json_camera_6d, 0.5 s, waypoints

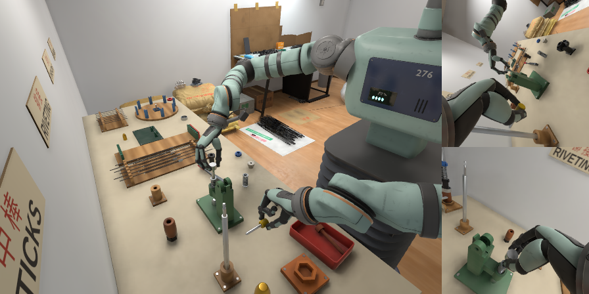R -24 54 682, 21 95 25, -86 30 -41, 16, tips 12 25 105, 18 52 106, 3 54 105. L 100 163 514, -32 79 52, 51 61 -61, 4, tips 13 -28 104, 13 -52 105, 5 -38 52. Camera 578, -4 -85 -53
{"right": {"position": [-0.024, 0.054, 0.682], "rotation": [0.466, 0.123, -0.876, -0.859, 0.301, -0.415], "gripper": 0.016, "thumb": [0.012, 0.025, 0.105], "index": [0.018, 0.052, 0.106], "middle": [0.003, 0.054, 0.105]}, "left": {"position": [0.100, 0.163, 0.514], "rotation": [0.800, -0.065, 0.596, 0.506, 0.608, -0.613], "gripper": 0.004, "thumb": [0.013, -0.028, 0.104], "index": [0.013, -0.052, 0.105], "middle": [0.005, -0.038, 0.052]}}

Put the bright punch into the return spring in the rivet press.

{"right": {"position": [-0.021, 0.083, 0.698], "rotation": [0.466, 0.124, -0.876, -0.859, 0.300, -0.415], "gripper": 0.001, "thumb": [0.014, 0.038, 0.101], "index": [0.017, 0.042, 0.102], "middle": [0.003, 0.051, 0.104]}, "left": {"position": [0.100, 0.163, 0.514], "rotation": [0.800, -0.065, 0.596, 0.505, 0.608, -0.613], "gripper": 0.000, "thumb": [0.013, -0.037, 0.102], "index": [0.014, -0.045, 0.103], "middle": [0.005, -0.038, 0.052]}}
